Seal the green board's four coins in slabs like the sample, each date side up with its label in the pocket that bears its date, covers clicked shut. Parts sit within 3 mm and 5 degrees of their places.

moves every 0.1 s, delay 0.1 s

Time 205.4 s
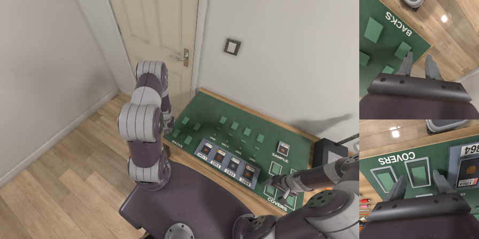C556 R621705278500600500416500554070e608579270 L479694361500600500400500507034e478570340 E531556

R499506499
hold
hold
R499499499500500500486
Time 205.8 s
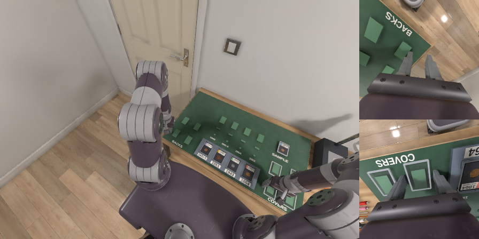C556 R621707278500600500416500554070e608581270 L479694361500600500400500507034e478570340 E531556

hold
hold
hold
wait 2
R500495499
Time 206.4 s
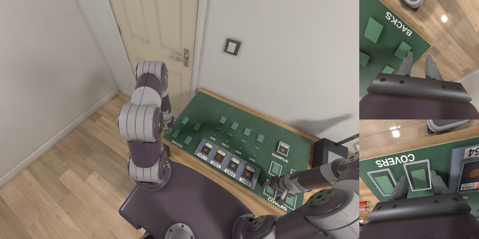C556 R621707278500600500416500554058e608581270 L479694361500600500400500507034e478570340 E531556

R499490500
R492487505
R482485512
R470484520
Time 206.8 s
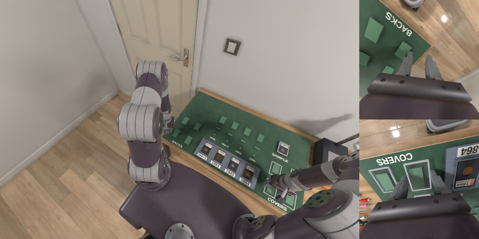C556 R617701281500600500416500554058e604576272 L479694361500600500400500507034e478570341 E531556

R461486527
R454492533
R449498536
R446500537501500501500
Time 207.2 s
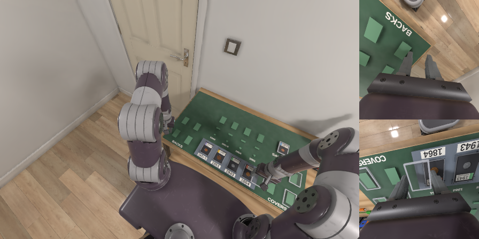C556 R598698295501600499416501554058e589572283 L480694361500600500400500507034e478570340 E531556

R446500537
R447500536
R447499537
R446499537
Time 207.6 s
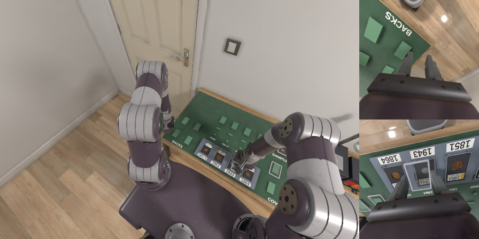C556 R575698311501600500416501555058e570573294 L480694361500600500400500507034e478569340 E531556

R446500537
R447500537
R449501535
R457503529
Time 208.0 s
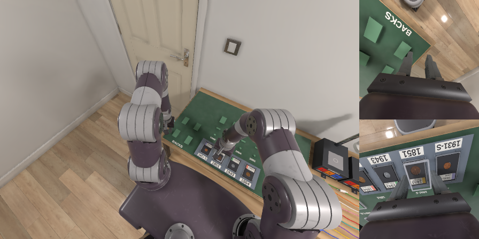C556 R551698329501600500416501555058e553577300 L480694361500600500400500507034e478569340 E531556

R467505523
R478506515
R487506508
R494503503
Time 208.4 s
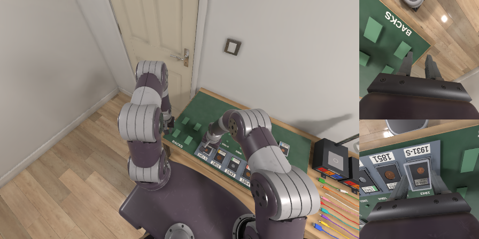C556 R542701335501600500416501555058e546582303 L480694361500600500400500507034e478569340 E531556

hold
R500500499
hold
hold
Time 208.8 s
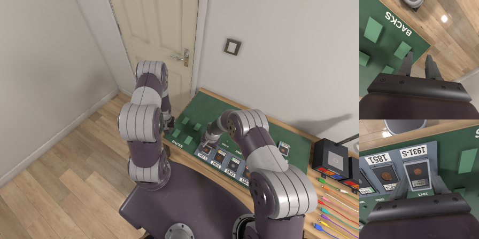C556 R542701336500600500416500555058e546582303 L480694361500600500400500507034e478569340 E531556

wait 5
R501499499
hold
R501499498
hold
hold
hold
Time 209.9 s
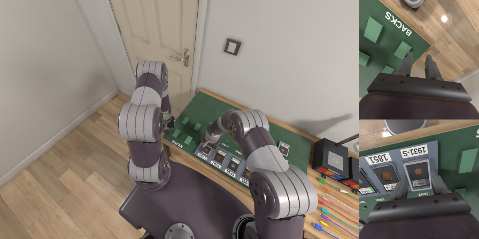C556 R542701335500600500416500555058e546582303 L480694361500600500400500507034e478569340 E531556

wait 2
R501503499
R501506499
R501505499
R500503499
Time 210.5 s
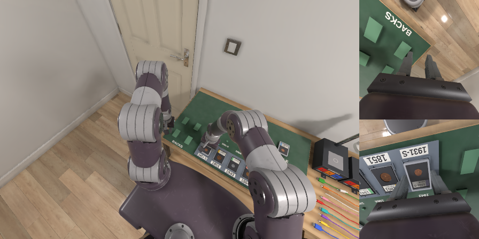C556 R542703335500600500416500555058e546584303 L480694361500600500400500507034e478569340 E531556

hold
R500500499500500501506
hold
hold
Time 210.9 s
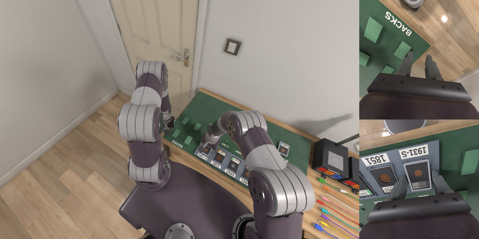C556 R542704336499600500416500555064e546585304 L480694361500600500400500507034e478569340 E531556

hold
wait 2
R501495499
R501492499500500500466
R500494499
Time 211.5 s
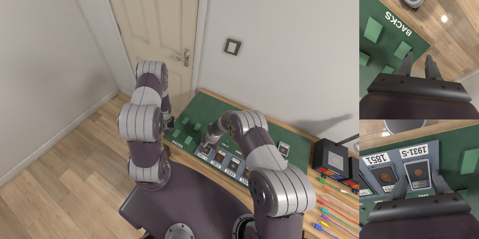C556 R542702336499600500416500555056e546583303 L480694361500600500400500507034e478569340 E531556

hold
hold
R500500499
R500501499
R500503499
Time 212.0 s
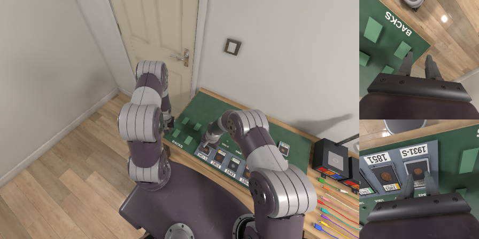C556 R542702336500600500416500555030e546583303 L480694361500600500400500507034e478569340 E531556

R501505499
R501505499
R500507498
R500509498
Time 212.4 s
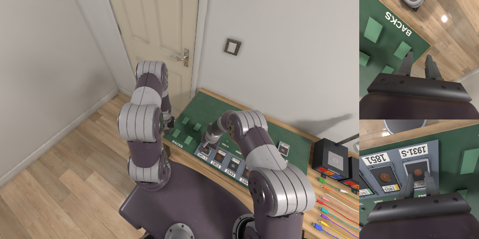C556 R542703336500600500416500555030e546585304 L480694361500600500400500507034e479570341 E531556

R501511498 L501500500
R501512499
R501513499
hold
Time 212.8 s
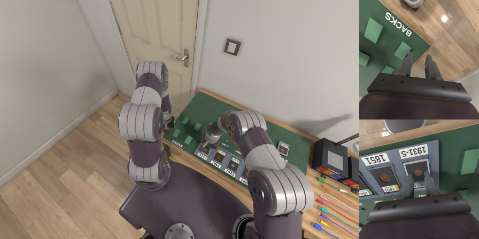C556 R543704337500600500416500555030e547585305 L480694362500600501400500507034e479570342 E531556

hold
R501504498
R501497498
R501492498
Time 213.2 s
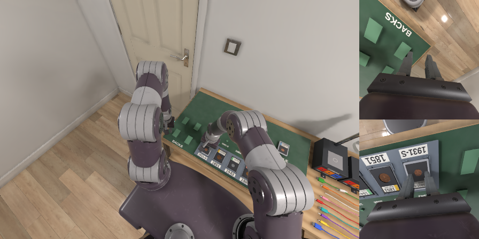C556 R542703336500600499416500555030e546584303 L480694361500600500400500507034e479570340 E531556

R502488498
R508487495
R518488492500500500540
R531493490
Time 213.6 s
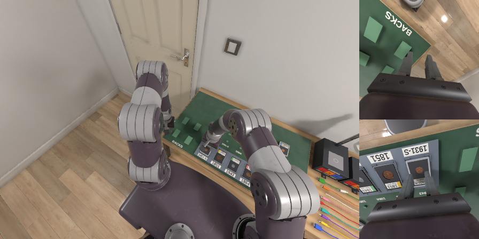C556 R545699335499600500416500555034e549579302 L480694361500600500400500507034e479569340 E531556

R541498487
R549500484
R553499482500500499500
R555499481
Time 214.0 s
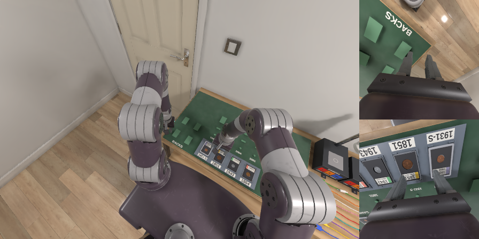C556 R566698328499600500416499554070e563577299 L480694361500600500400500507034e478570340 E531556

R556500481
R556500481
R555500481
R555500481
